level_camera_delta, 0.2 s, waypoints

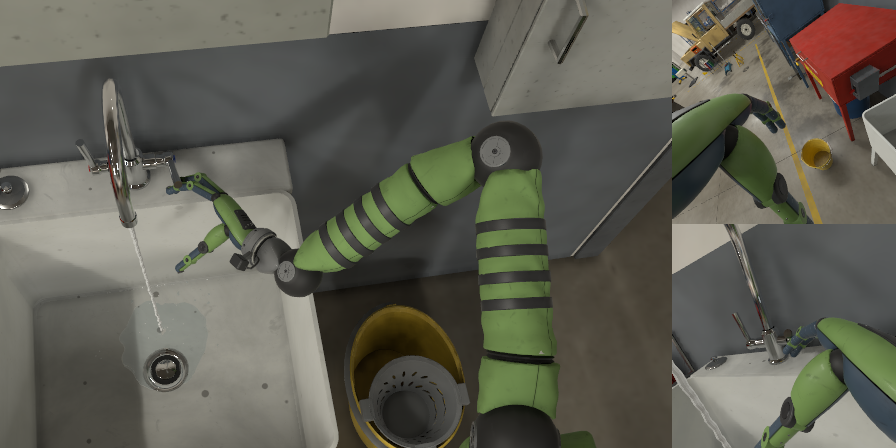R -153 1304 623, -81 58 7, -13 -30 95, 118, tips 15 -28 141, 21 107 145, 6 110 144. L -129 913 -43, 0 100 0, 98 0 18, 118, tips 15 27 141, 23 -110 144, 6 -110 144. Camera 2199, 8 89 44, 100 -9 0

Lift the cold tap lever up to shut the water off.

R491466520501500500500i503503499 L500500500500500500500
